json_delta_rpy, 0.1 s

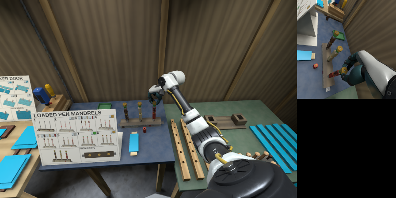R 537 -407 1005, 0 0 -100, 92 40 0, 16, tips 15 31 124, 23 63 126, 5 60 125, -10 43 56, -22 41 51. Base. Head -33 41. Camera 62 -53 1557, 63 -41 -67, -55 -84 0

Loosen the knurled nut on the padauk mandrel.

{"arm": {"position": {"x": 0.8, "y": -0.1, "z": -0.3}, "rotation": {"roll": -0.5, "pitch": 0.0, "yaw": 10.4}, "grip": 0.01}, "base": {"forward": 0.2, "left": 0.0, "turn_left": 0.0}}
